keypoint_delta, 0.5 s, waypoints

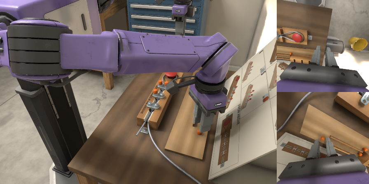R 153 421 404, 0 100 0, -26 0 97, 24. L 152 329 809, 0 100 0, 43 0 90, 20. Base. Camera 472, -3 60 80, 100 5 0

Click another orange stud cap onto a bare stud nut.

R501524500499501499501501500 L500500500 B500500500
